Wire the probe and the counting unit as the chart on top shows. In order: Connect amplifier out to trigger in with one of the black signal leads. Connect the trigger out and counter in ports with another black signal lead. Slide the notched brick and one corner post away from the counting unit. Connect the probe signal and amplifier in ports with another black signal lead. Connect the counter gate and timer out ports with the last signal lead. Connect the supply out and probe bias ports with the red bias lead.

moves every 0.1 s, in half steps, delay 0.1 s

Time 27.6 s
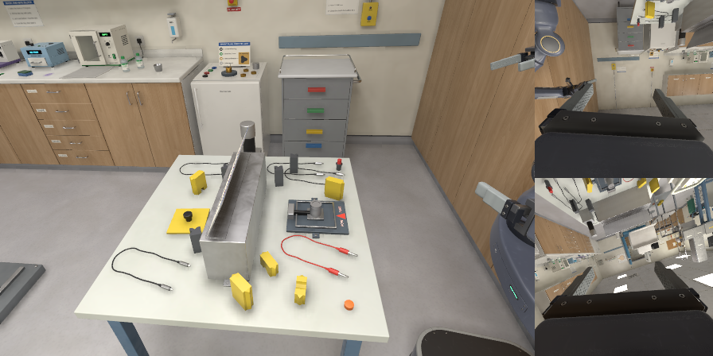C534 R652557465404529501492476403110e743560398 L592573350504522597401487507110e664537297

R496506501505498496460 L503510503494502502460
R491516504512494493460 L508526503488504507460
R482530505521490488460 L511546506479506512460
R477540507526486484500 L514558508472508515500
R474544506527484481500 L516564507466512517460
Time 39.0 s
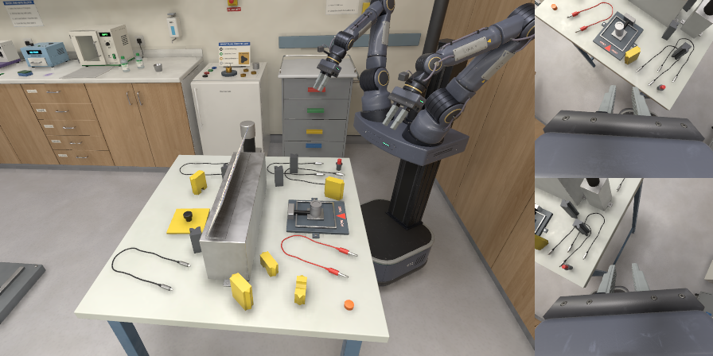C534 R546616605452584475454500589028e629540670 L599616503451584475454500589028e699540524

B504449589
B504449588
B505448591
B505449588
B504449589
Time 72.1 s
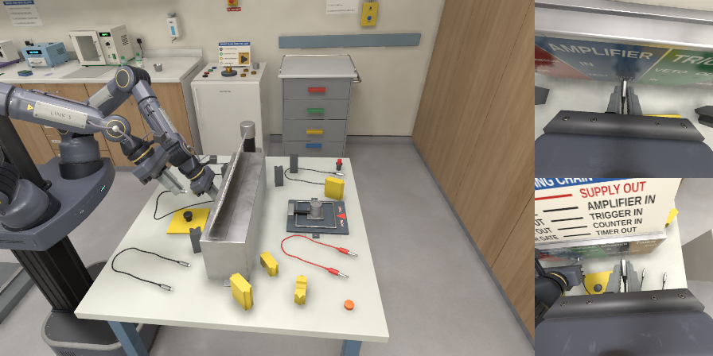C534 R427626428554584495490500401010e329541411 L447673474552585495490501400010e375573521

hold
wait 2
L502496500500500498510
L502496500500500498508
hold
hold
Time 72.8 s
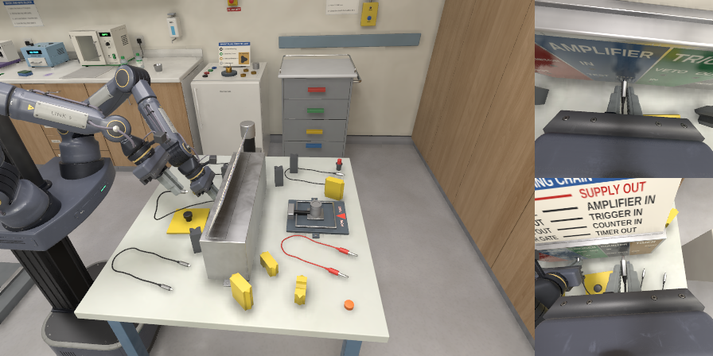C534 R428626428554584495490500401010e329541411 L447673474553585495490500401010e374572521

hold
hold
L494500501
L488502502
L482504504
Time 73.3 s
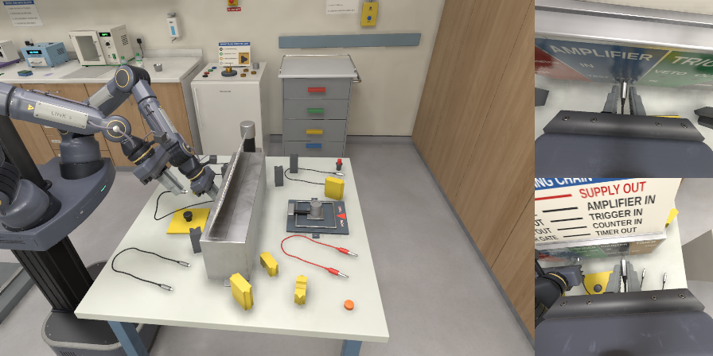C534 R428626428554584495490500401010e329541411 L447672474554584495490500401018e374572520

L474504503
L474504503
L478504503
L486502501
R498498502
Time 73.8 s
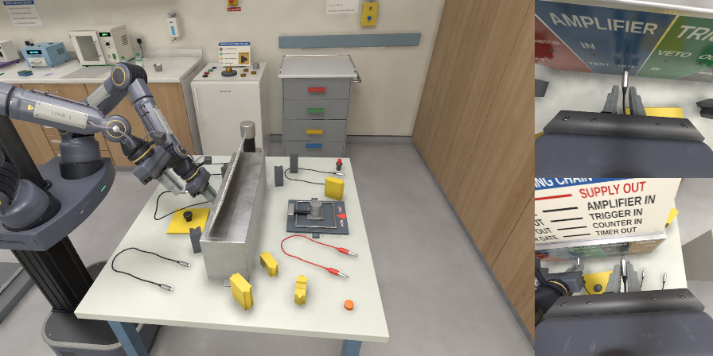C534 R428626428554584495490500401010e329541411 L442674474554584495490500401018e372570519

L496500503
hold
hold
hold
L498498500500500500482
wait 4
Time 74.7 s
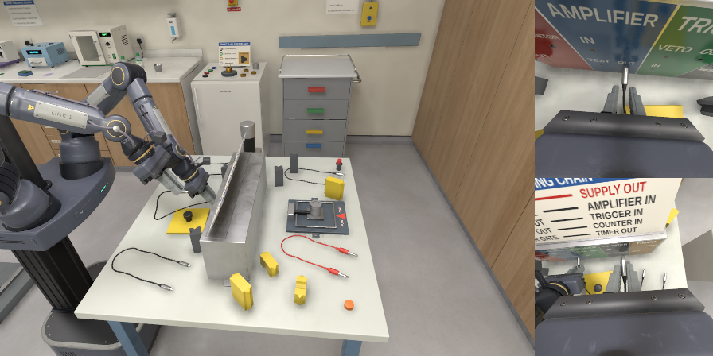C534 R428626428554584495490500401010e329541411 L441674474554584495490500401013e372569519

hold
hold
L504496501
L512496500
R498498500 L518494498
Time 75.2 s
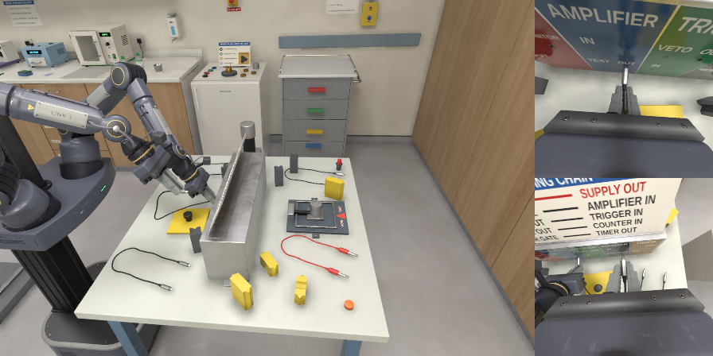C534 R427626428554584495490500401010e329541411 L441674474553585495490500401007e372569519

L524494499
L528494498
L529496500
L531494500
L533492499
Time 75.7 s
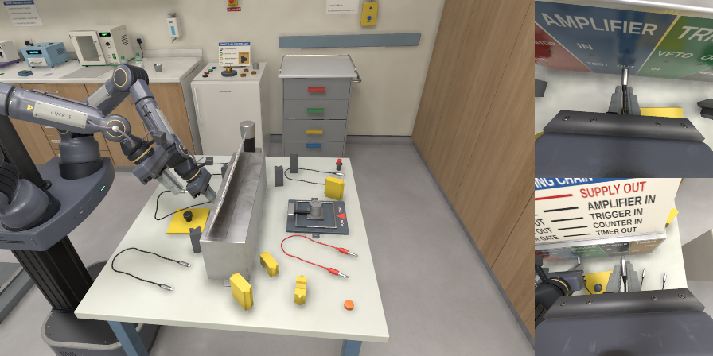C534 R427626428554584495490500401010e329541411 L443674474551586495490501401007e374572520

hold
hold
L520492500
L511494502
L502494502
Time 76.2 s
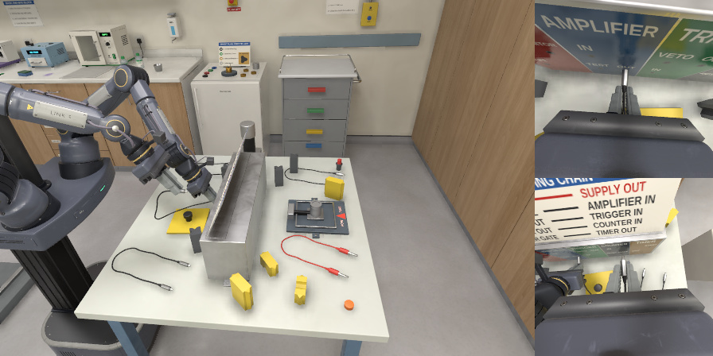C534 R427626428554584495490500401010e329541411 L443674474551586495490501401007e374572520

L496494501
L494494501
hold
hold
hold
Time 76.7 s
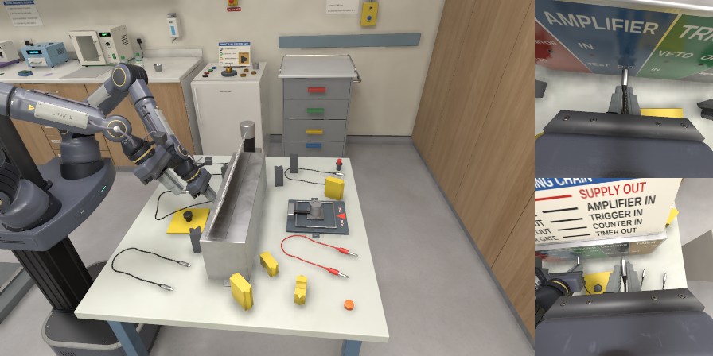C534 R428626428554584495490500401010e329541411 L443674474554584495490500401007e373570519

L496496501500500498518
hold
hold
hold
L496498503
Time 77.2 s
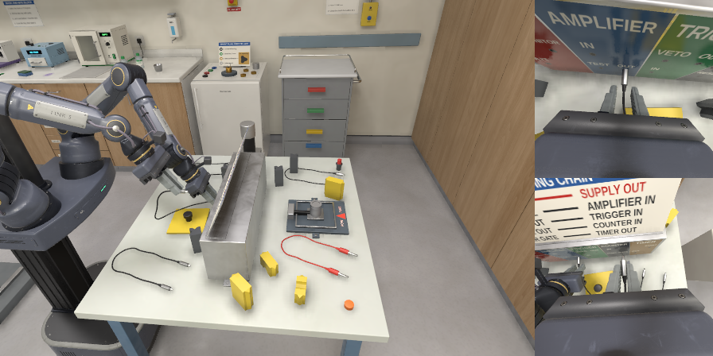C534 R427626428554584495490500401010e329541411 L442674474554584495490500401025e372570518

L492492502e502500510
L488484502e497492513
L480470504
L474456501
L468436503
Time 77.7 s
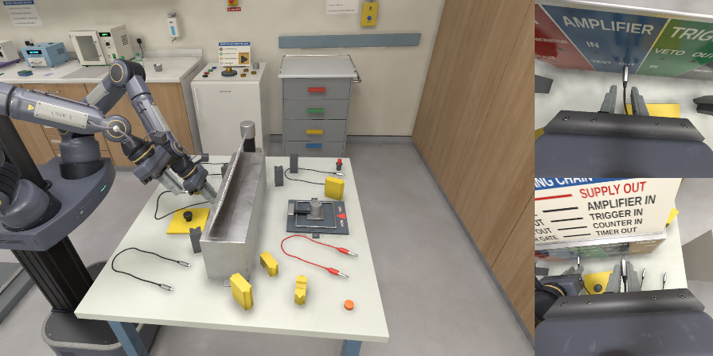C534 R428626428554584495490500401010e329541411 L440670475554584495490500401025e371567520

R499500504 L465424509
R500504520 L463418530
R505510542 L462426553
R508520570 L465440577
R514530595 L467446595
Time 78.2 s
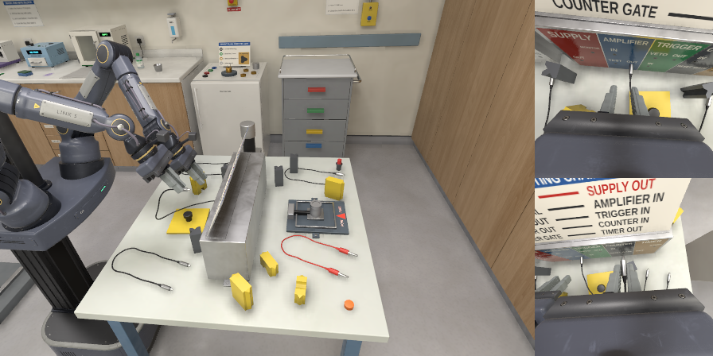C534 R428628433554584495490500401010e330541413 L431652482555584495490500401025e361554529

R514532607 L468452601
R514534605 L468452603
R513540591 L469452598
R509552572 L471454594
R505574544 L475462577
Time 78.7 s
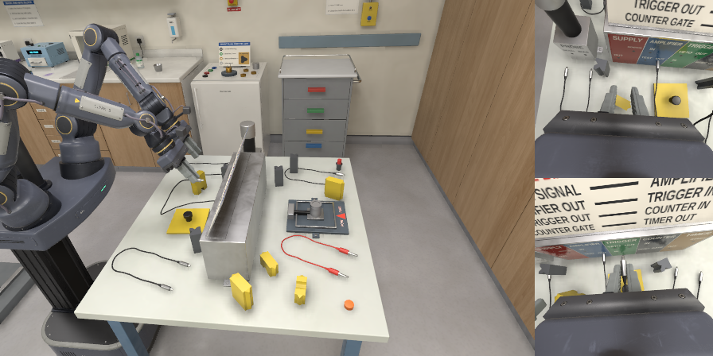C534 R433638458554584494490500401010e341545429 L423639507555584494490500401025e344544548

R501594522 L482474553
R501602504 L491486526
R502598500
R507590496
R514574497
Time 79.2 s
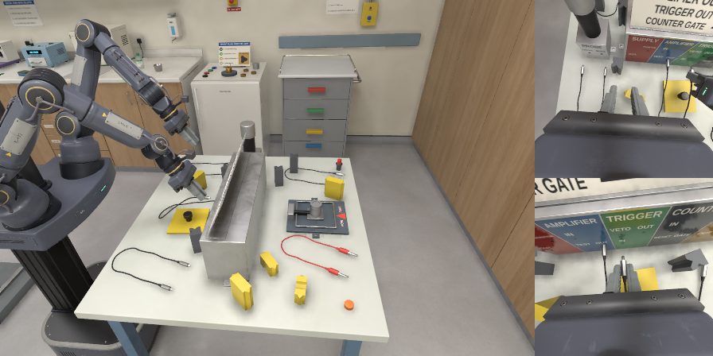C534 R434664463554584494490500401010e352557446 L420635517554584495490500401025e334541555

R520554496
R522532496
R518514496
R512506498
hold
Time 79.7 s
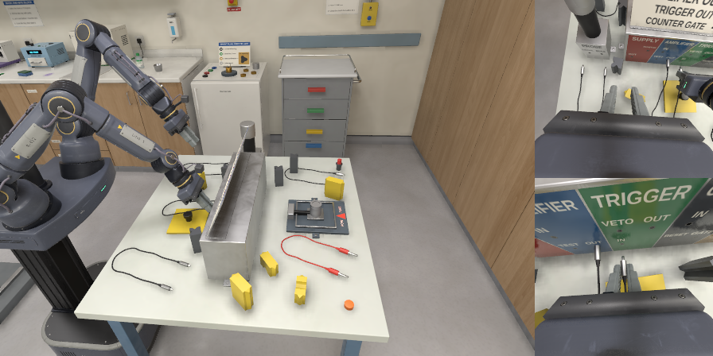C534 R439672462554584494490500401010e358564448 L421635517554584495490500401025e334541555

hold
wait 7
R500498498
Re504502489
hold
hold
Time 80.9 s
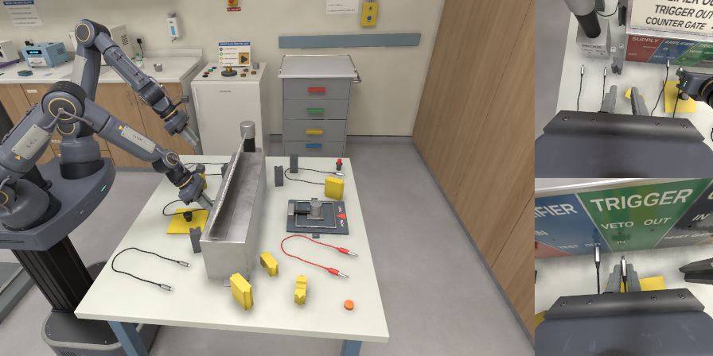C534 R439672462554584494490500401010e358564447 L420635517554584495490500401025e334541555

hold
R504498497
R510498498
R516498497
R520498496
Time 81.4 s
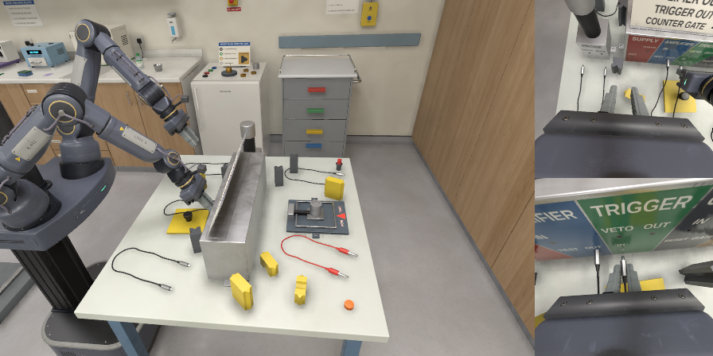C534 R441672462554584494490500401010e359565446 L420635517554584495490500401025e334541555

R520498496
R516500497
R512498500
R508498498 L496498499
hold
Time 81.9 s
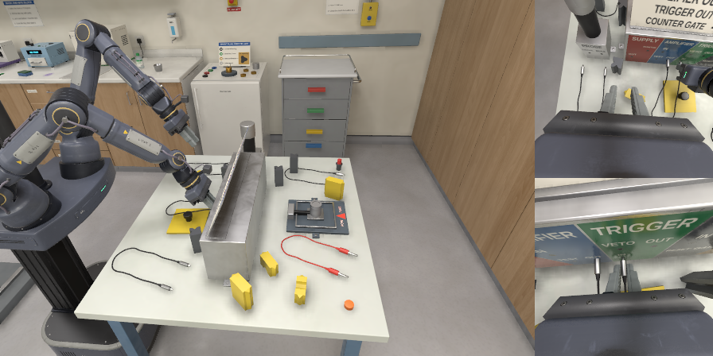C534 R445672461553584494490500401010e362568443 L420635517554584495490500401025e334541555

hold
hold
R510496498
R516496497
hold
hold
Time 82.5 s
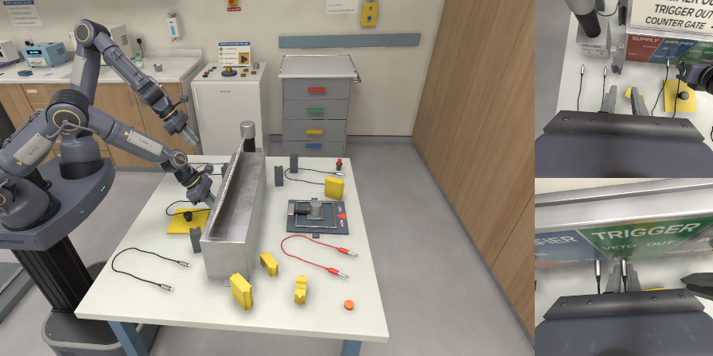C534 R446672461553585494490500401010e363569442 L420634517554584495490500401025e334541555

R505496497
R502496498
R500496498
L498498498
hold
